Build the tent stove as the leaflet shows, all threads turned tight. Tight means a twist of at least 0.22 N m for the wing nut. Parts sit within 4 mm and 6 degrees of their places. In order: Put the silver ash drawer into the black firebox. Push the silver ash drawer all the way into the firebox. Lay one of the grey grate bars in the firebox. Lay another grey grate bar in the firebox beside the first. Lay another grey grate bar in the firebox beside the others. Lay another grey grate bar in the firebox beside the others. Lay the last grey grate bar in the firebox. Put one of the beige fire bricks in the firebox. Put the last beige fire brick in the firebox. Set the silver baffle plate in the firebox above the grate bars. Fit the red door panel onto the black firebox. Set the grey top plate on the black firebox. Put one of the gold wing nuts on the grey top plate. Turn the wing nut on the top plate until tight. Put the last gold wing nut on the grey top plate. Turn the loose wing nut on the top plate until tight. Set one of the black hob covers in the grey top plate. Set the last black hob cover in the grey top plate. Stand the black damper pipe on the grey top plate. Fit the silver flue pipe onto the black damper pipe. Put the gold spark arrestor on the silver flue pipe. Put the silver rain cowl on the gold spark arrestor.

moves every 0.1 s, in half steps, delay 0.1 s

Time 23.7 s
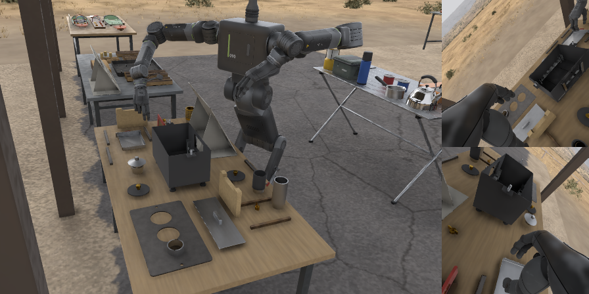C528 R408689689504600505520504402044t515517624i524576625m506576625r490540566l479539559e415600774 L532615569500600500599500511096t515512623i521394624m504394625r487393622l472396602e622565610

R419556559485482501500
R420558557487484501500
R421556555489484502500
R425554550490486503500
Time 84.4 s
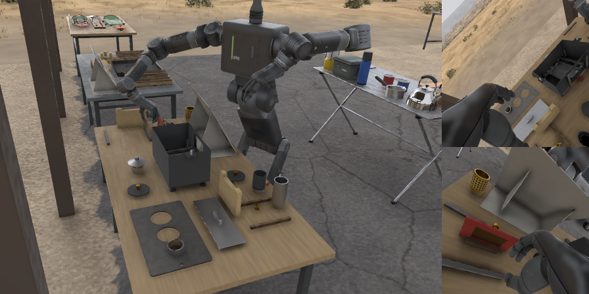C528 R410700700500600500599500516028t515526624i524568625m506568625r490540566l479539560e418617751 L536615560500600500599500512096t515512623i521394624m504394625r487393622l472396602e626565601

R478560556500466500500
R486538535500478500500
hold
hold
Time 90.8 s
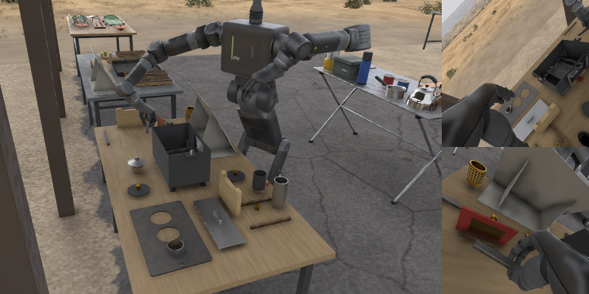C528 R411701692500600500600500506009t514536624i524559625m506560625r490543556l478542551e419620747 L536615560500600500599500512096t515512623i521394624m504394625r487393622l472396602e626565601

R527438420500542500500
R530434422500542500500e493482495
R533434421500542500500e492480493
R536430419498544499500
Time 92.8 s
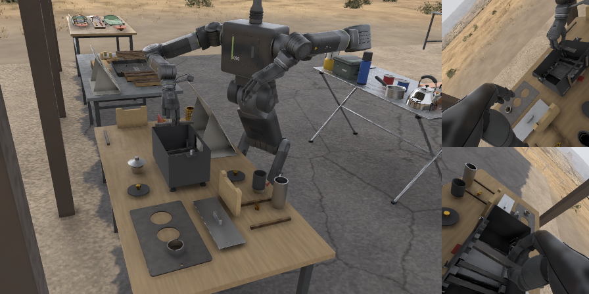C528 R454667621500600500522500402008t514536624i524558625m506559625r490543556l478542551e418617719 L536615559500600500599500512096t515512623i521394624m504394625r487393622l472396602e626565601

R531518452500536500500
R520512469498524499500
hold
R499496502
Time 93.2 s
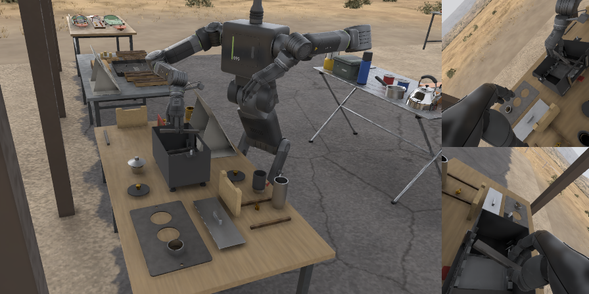C528 R460671612500600500502500400008t515535624i524558625m506559625r490543556l478542551e423623708 L537615559500600500599500512096t515512623i521394624m504394625r487393622l472396602e626565601

hold
hold
hold
hold
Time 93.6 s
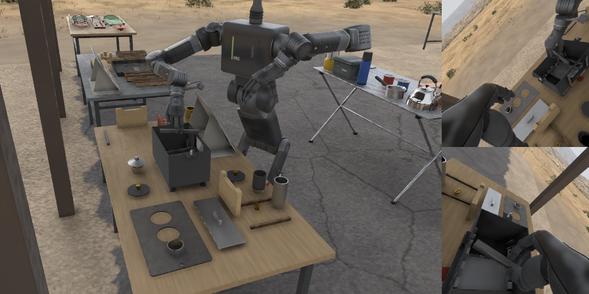C528 R459671613500600499501499400008t515535624i524558625m506559625r490543556l478542551e423623708 L536615560500600500599500512096t515512623i521394624m504394625r487393622l472396602e626565601

R499496504
hold
hold
hold
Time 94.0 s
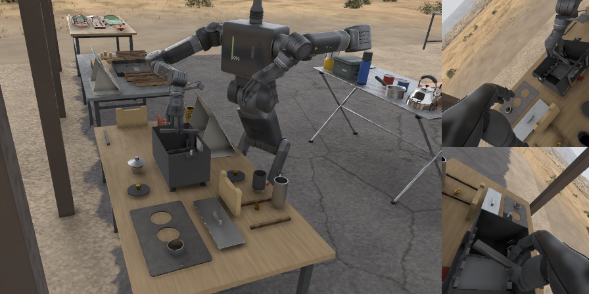C528 R459671613500600499502499400008t515535624i524558625m506559625r490543556l478542551e423623708 L537615559500600500599500512096t515512623i521394624m504394625r487393622l472396602e626565601

hold
R499512502502502501500e501500496
R499528502e505506498
R499544502500498500500e508516501
R500554504500492500500e509520504
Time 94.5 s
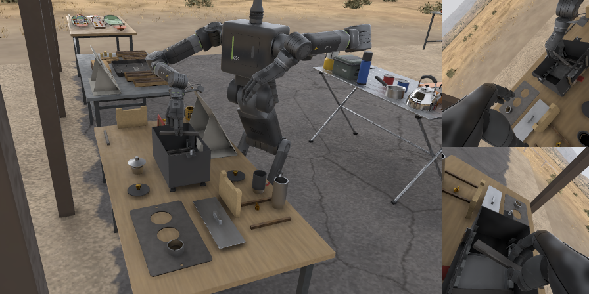C528 R459674613500600500501500400008t515535624i524558625m506559625r490543556l478542551e423624708 L537615559500600500599500512096t515512623i521394624m504394625r487393622l472396602e626565601

R500560504500480500500e506516502
R501560503500468500500
R499562502500460500500
R499558502498460499500
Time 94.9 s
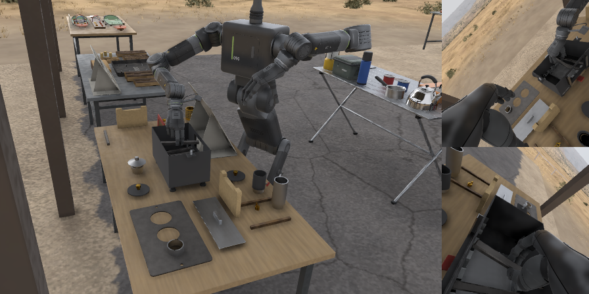C528 R459687613500600501516501401008t515535624i524558625m506559625r490543556l478542551e425627708 L537615560500600500599500512096t515512623i521394624m504394625r487393622l472396602e626565601

R499558502498472499500
R499558504498482499500
R499548502
R499538504
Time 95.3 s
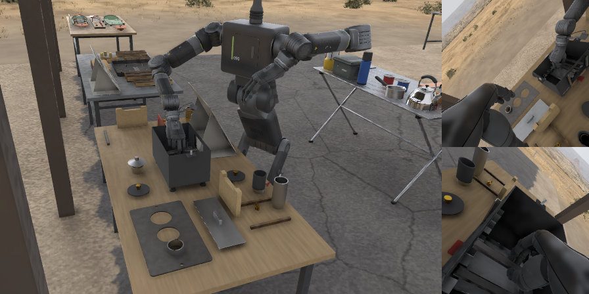C528 R459699613500600500533500406008t515535624i524558625m506559625r490543556l478542551e427629707 L536615559500600500599500512096t515512623i521394624m504394625r487393622l472396602e626565601

R501528503
R499520502
R501512503
hold
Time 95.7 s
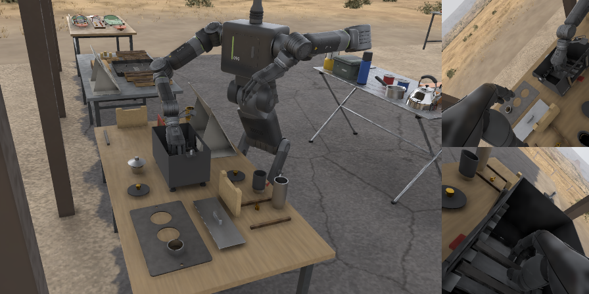C528 R459705613500600500534500406009t514535624i524558625m506559625r490543556l478542551e429632706 L537615559500600500599500512096t515512623i521394624m504394625r487393622l472396602e626565601

hold
hold
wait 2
Rt502512496i498493497m500494497
Rt501500500i500499500m500499500
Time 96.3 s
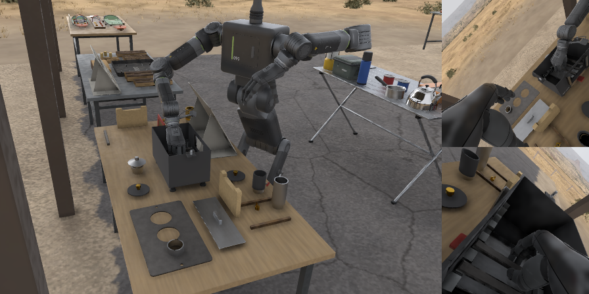C528 R459705613500600500534500406009t514535624i524558625m506559625r490543556l478542551e429633706 L537615559500600500599500512096t515512623i521394624m504394625r487393622l472396602e626565601

Rt500499500i500501500m500501500
Rt500499500i500502500m500502500
R499498502t500499500i500502500m500502500
Rt500498500i500503500m500503500
Rt500495499i500504500m500503500r500498504l500499503
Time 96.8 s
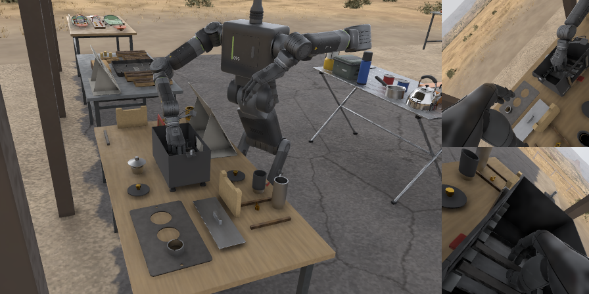C528 R459705613500600500534500406014t514532624i524561625m506561625r490543556l478542551e429633706 L537615560500600500599500512096t515512623i521394624m504394625r487393622l472396602e626565601

Rt500496500m500503500r500499503
Rt501498500r500498506l501498506
Rr500499504l500499503
R500492504i500501500r500500504l500500503
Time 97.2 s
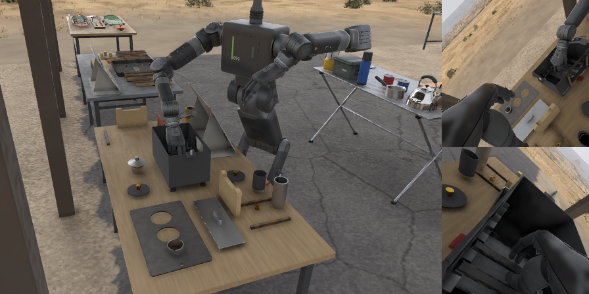C528 R459705613500600500534500406022t514528624i524564625m506565625r490542560l478540555e429633706 L537615559500600500599500512096t515512623i521394624m504394625r487393622l472396602e626565601

R500482504r500500502l500500502
R499464502r500500502
R499448502r500500502e485472501
R499432502r500500502l501500501
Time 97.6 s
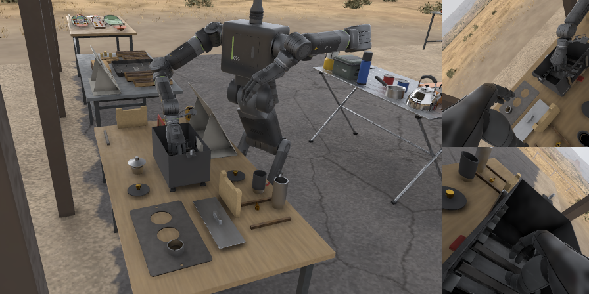C528 R459702613500600500534500406022t515528624i524565625m506565625r490541564l478540558e428631707 L537615559500600500599500512096t515512623i521394624m504394625r487393622l472396602e626565601

R499418504r500499501
R501408503r500499501
R501400503l500499501
R499406502
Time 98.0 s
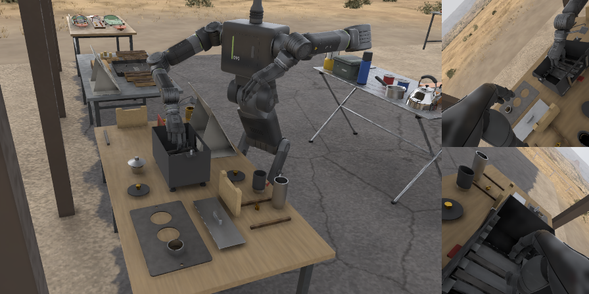C528 R459687613500600500534500406022t515528624i524565625m506565625r490540566l479540559e424625708 L537615559500600500599500512096t515512623i521394624m504394625r487393622l472396602e626565601

R499420502
R499444502
hold
R501492503
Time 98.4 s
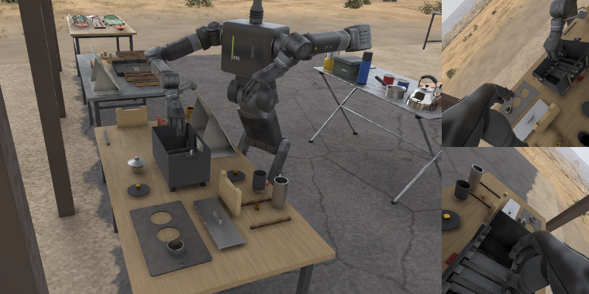C528 R459672613500600500534500406022t515528624i524565625m506565625r490540566l478539560e421618708 L537615559500600500599500512096t515512623i521394624m504394625r487393622l472396602e626565601

hold
R501498503500498500500
hold
hold
R470492527500514500500t500497500i500503500m500503500e487488529
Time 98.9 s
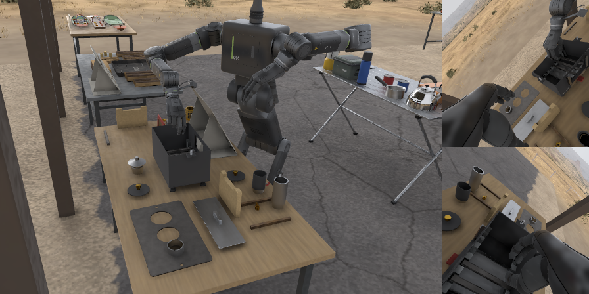C528 R460671613500600500534500406022t515528624i524565625m506565625r490540566l478539560e421618708 L537615559500600500599500512096t515512623i521394624m504394625r487393622l472396602e626565601

R441486552500528500500
R416486573500538500500
R412492577500538500500
R408502578500538500500
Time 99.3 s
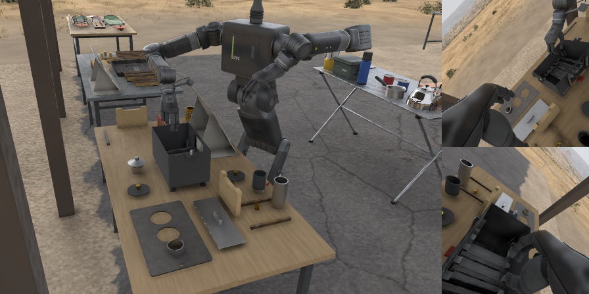C528 R451669620500600500520500402027t515526624i524568625m506568625r490540566l479539560e418615717 L537615559500600500599500512096t515512623i521394624m504394625r487393622l472396602e626565601

R409508574500538500500
R412518571500538500500
R413522569500536500500e498486577
R418526567500534500500
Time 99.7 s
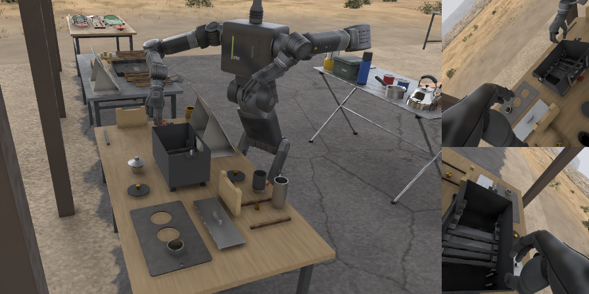C528 R433671634500600500494500400028t515525624i524568625m506568625r490540566l479539560e416614735 L536615560500600500599500512096t515512623i521394624m504394625r487393622l472396602e626565601

R421528566500532500500
R421532566500532500500
R416538568500534500500
R416540568502536501500
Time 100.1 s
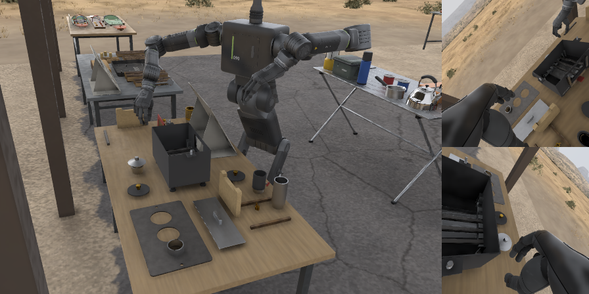C528 R417677647500600500472500404028t515525624i524568625m506568625r490540566l479539560e416612747 L536615560500600500599500512096t515512623i521394624m504394625r487393622l472396602e626565601

R414542567502536501500
R416542568500536500500
R415546570499536502500
R416546568499536502500
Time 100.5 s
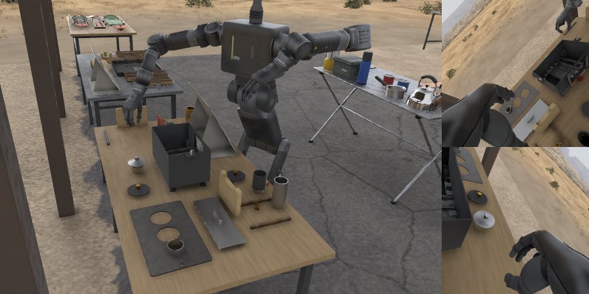C528 R400685659501600500450501413028t515525624i524568625m506568625r490540566l479539560e418612755 L536615560500600500599500512096t515512623i521394624m504394625r487393622l472396602e626565601

R416546568499536502500e505500515
R416546566500536500500
R416548568500536500500
R418548567500536500500
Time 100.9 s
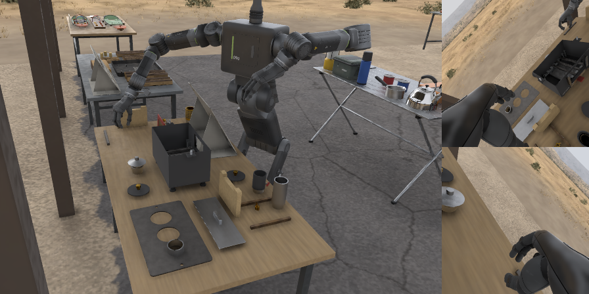C528 R383694672500600500431500428028t515525624i524568625m506568625r490540566l479539560e419612759 L536615560500600500599500512096t515512623i521394624m504394625r487393622l472396602e626565601

R418548567501536503500
R419548565501536503500
R419548565500536500500
R427542560500532500500
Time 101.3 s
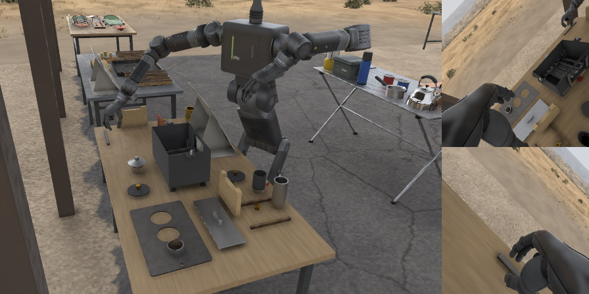C528 R367704685500600500415500447028t515525624i524568625m506568625r490540566l479539560e420616758 L536615560500600500599500512096t515512623i521394624m504394625r487393622l472396602e626565601

R437536551499528502500
R462522530501518503500
hold
R499498502
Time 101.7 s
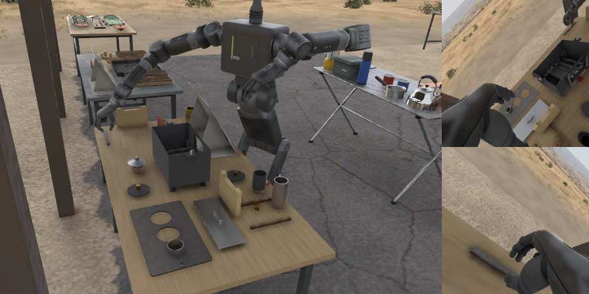C528 R355712695500600500407500463028t515525624i524568625m506568625r490540566l479539560e421621754 L536615560500600500599500512096t515512623i521394624m504394625r487393622l472396602e626565601

hold
hold
R503512499
R501528498498498499500
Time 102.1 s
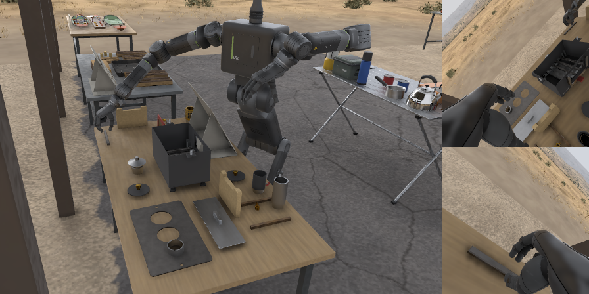C528 R354712695500600500407500464028t515525624i524568625m506568625r490540566l479539560e421621754 L536615560500600500599500512096t515512623i521394624m504394625r487393622l472396602e626565601

R503540497
R501540498500498500500e502520473
R503536499
R500526500
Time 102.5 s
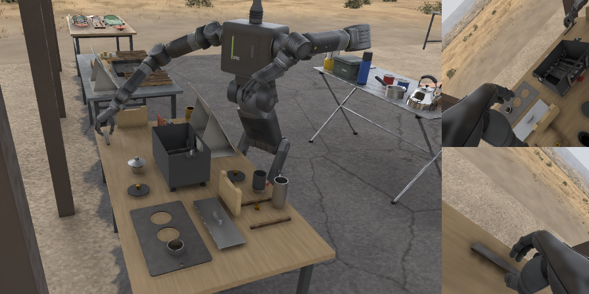C528 R355719695500600500407500463028t515525624i524568625m506568625r490540566l479539560e421625750 L536615560500600500599500512096t515512623i521394624m504394625r487393622l472396602e626565601

R501514503
hold
hold
Rt500505500i500497500m500495500
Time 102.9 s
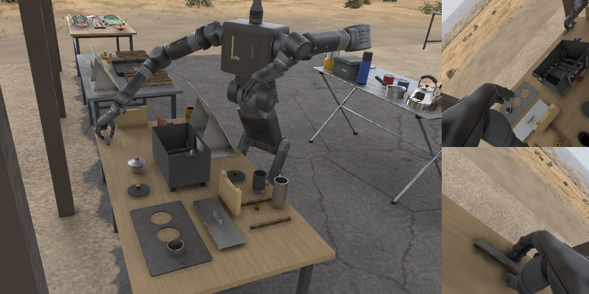C528 R355722695500600500407500463028t515526624i524568625m506568625r490540566l479539560e422627748 L536615560500600500599500512096t515512623i521394624m504394625r487393622l472396602e626565601

R500500500
Rt500505500i500497500m500495500
Rt500505500i500497501m500495500
Ri500497501m500495500
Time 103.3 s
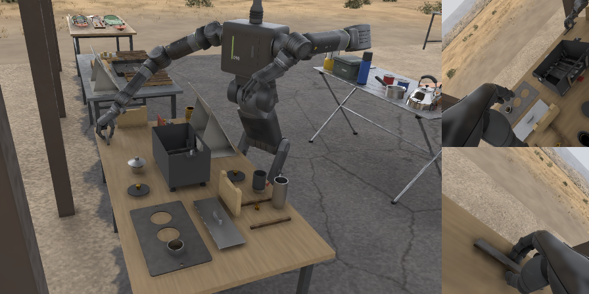C528 R355722695500600500407500463020t515529625i524565625m506563625r490540566l479539560e422627748 L536615560500600500599500512096t515512623i521394624m504394625r487393622l472396602e626565601

Rt500505500i500495500m500495500
Rt500505500i500494500m500501500
Rt500505500i500494500m500502500
Rt500501500i500494500
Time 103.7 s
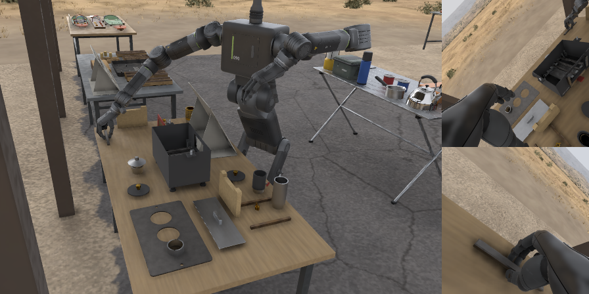C528 R355722695500600500407500463013t515532625i524560626m506560626r490540566l479539560e422627748 L536615560500600500599500512096t515512623i521394624m504394625r487393622l472396602e626565601

Rt501507498i499496499m500496499
Rt502517494i498493497m500491497r500500497l501501498
Rt503527489i497489494m499488494
Rt503527489i498488495m499489495r500500497l501500497
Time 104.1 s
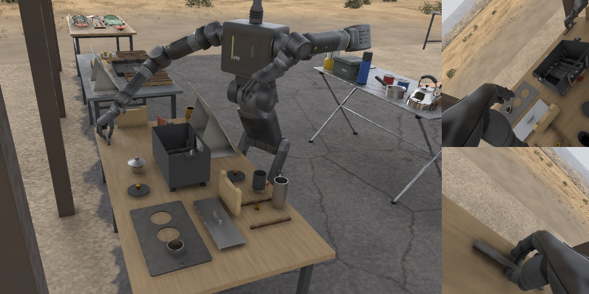C528 R355722695500600500407500463009t515534625i524558626m506558625r490540565l479539558e422627748 L536615560500600500599500512096t515512623i521394624m504394625r487393622l472396602e626565601

R500496500i498487495m499488495r500500497l500500498
R500492500r500500497l500500498
R500486500r500500497l500500498
R499476502r500500497l501501498
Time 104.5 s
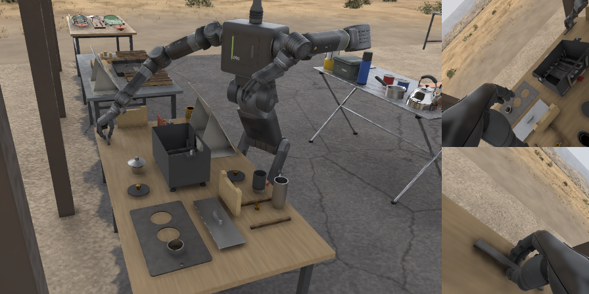C528 R355722695500600500407500463008t515535624i524558625m506558625r490540561l479540556e422626748 L536615560500600500599500512096t515512623i521394624m504394625r487393622l472396602e626565601

R500464500
R500456500m500488494r500501497l500501498
R502454501
R502462501
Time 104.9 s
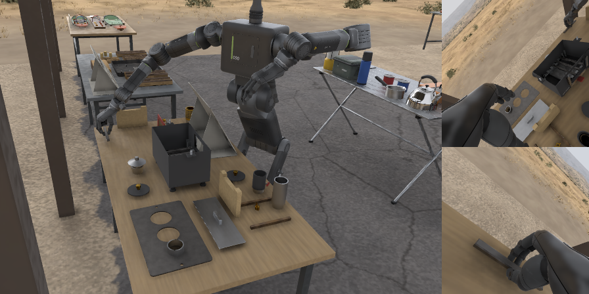C528 R354716695500600500407500463008t515535624i524558625m506558625r491540558l479541553e421623751 L536615560500600500599500512096t515512623i521394624m504394625r487393622l472396602e626565601

Rr499501499l500501498
hold
hold
Rr500502499
hold
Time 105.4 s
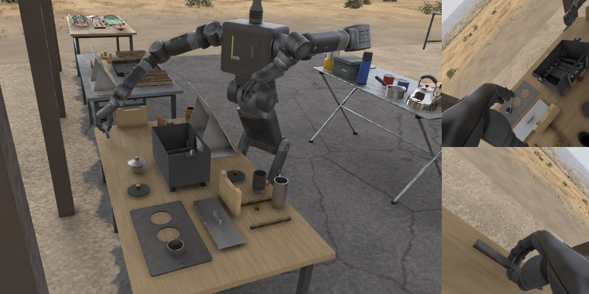C528 R354713695500600500407500463008t515535624i524558625m507558625r490543556l478542551e420621753 L536615560500600500599500512096t515512623i521394624m504394625r487393622l472396602e626565601

R503496499
hold
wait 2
R518474475
R535450447
